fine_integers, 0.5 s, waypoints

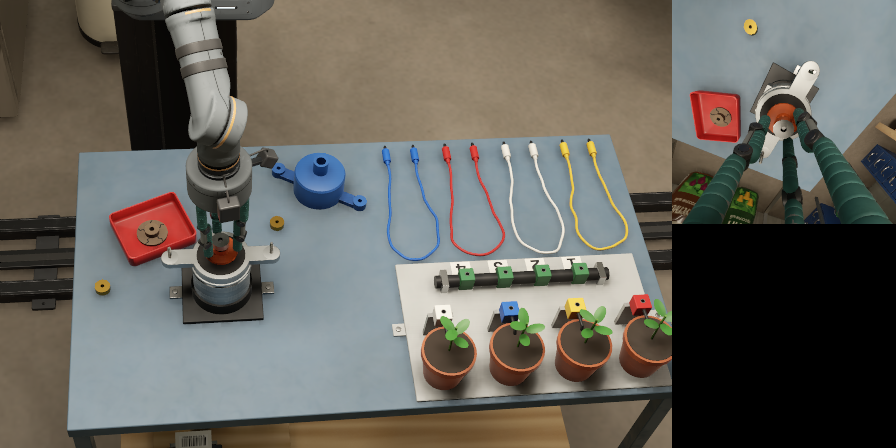R 628 89 160, 1 0 -100, 30 95 0, 40. Camera 1650 99 1634, -58 10 -81, 7 99 7
62794,8903,15967,4731,30984,3,4033

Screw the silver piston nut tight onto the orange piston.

62787,8940,15983,-13627,28263,-59,4037
